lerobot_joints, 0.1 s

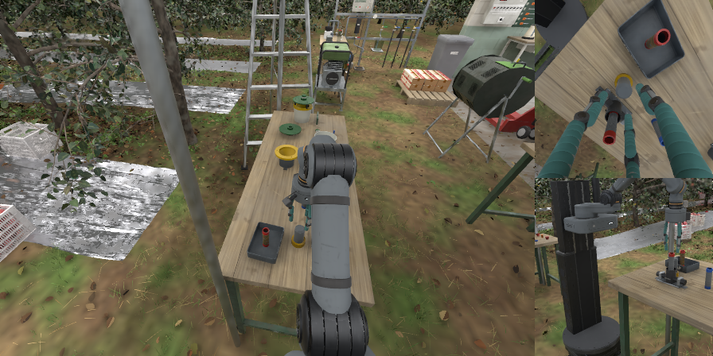R joints -40 32 43 87 -16 59 -10, 601 163 152, 0 0 -100, -4 100 0, 64. Torso joints 826. Base. Camera 23 185 849, 74 15 -65, 19 -98 0
{"j1.pos": -40.2, "j2.pos": 31.9, "j3.pos": 43.1, "j4.pos": 86.5, "j5.pos": -15.7, "j6.pos": 58.6, "j7.pos": -9.8, "grip.pos": 50, "t1.pos": 825.7, "forward.pos": 0.0, "left.pos": 0.0, "turn_left.pos": 0.0}

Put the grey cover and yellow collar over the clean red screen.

{"j1.pos": -40.2, "j2.pos": 31.9, "j3.pos": 43.6, "j4.pos": 87.5, "j5.pos": -14.9, "j6.pos": 56.5, "j7.pos": -12.0, "grip.pos": 50, "t1.pos": 825.8, "forward.pos": 0.0, "left.pos": 0.1, "turn_left.pos": 0.0}
